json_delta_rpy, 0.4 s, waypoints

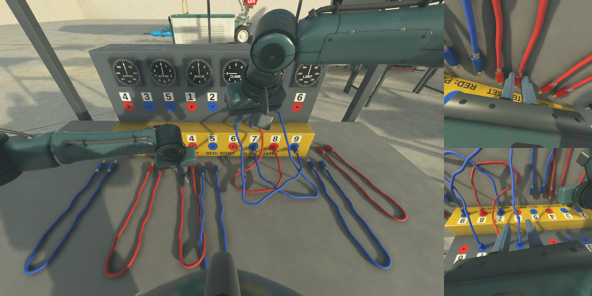R 483 -56 218, 42 9 -91, -23 97 -1, 31. L 519 142 15, 41 7 -91, -17 98 0, 14. Base. Head 0 40. Camera 115 0 443, 77 0 -64, 0 -100 0

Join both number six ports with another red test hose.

{"right": {"position": {"x": -7.0, "y": 33.2, "z": 0.0}, "rotation": {"roll": 0.0, "pitch": 0.0, "yaw": -2.5}}, "left": {"position": {"x": -7.0, "y": 13.0, "z": 22.0}, "rotation": {"roll": 0.0, "pitch": 0.5, "yaw": 0.5}, "grip": 0.00}, "base": {"forward": -0.1, "left": 0.0, "turn_left": 0.0}, "head": {"pan": -0.1, "tilt": 0.0}}
